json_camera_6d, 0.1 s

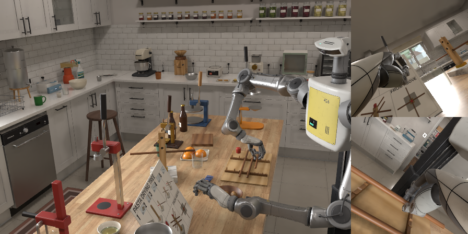R 463 226 2012, 24 94 23, 92 -14 -36, 6, tips 16 38 136, 25 60 135, 7 60 135, -11 43 71. L 116 358 1581, -63 42 65, 55 83 0, 0, tips 27 -88 110, 25 -99 118, 5 -91 120, -14 -84 114. Base. Camera 942, -4 -95 -31
{"right": {"position": [0.463, 0.226, 2.012], "rotation": [0.310, -0.301, 0.902, 0.920, -0.142, -0.364], "gripper": 0.006, "thumb": [0.016, 0.038, 0.136], "index": [0.025, 0.060, 0.135], "middle": [0.007, 0.060, 0.135], "ring": [-0.011, 0.043, 0.071]}, "left": {"position": [0.116, 0.358, 1.581], "rotation": [0.541, -0.361, 0.760, 0.552, 0.834, 0.004], "gripper": 0.000, "thumb": [0.027, -0.088, 0.110], "index": [0.025, -0.099, 0.118], "middle": [0.005, -0.091, 0.120], "ring": [-0.014, -0.084, 0.114]}, "base": [0.000, 0.000, 0.000]}

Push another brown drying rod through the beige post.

{"right": {"position": [0.461, 0.223, 2.012], "rotation": [0.322, -0.300, 0.898, 0.916, -0.140, -0.376], "gripper": 0.000, "thumb": [0.023, 0.072, 0.121], "index": [0.022, 0.045, 0.128], "middle": [0.006, 0.050, 0.130], "ring": [-0.011, 0.043, 0.071]}, "left": {"position": [0.117, 0.357, 1.581], "rotation": [0.541, -0.361, 0.760, 0.551, 0.834, 0.004], "gripper": 0.000, "thumb": [0.028, -0.091, 0.108], "index": [0.025, -0.095, 0.117], "middle": [0.005, -0.091, 0.120], "ring": [-0.014, -0.084, 0.113]}, "base": [0.000, 0.000, 0.000]}
